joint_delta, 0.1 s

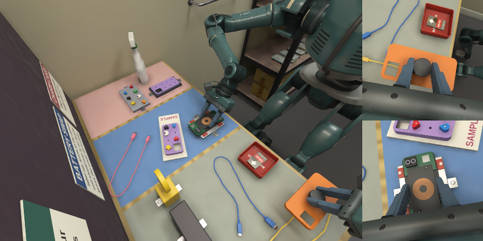R joints 74 46 -90 113 -139 71 73, 523 -159 35, 59 4 -81, 5 -100 -1, 50. L joints 49 48 -30 92 -88 96 -53, 494 242 117, 5 -56 -83, -100 -9 0, 32. Torso joints 261. Base. Camera 814 172 584, -29 -55 -78, -84 54 -7

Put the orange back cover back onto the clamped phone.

R500498499498501501499497 L500500500500500500500468 B500500500
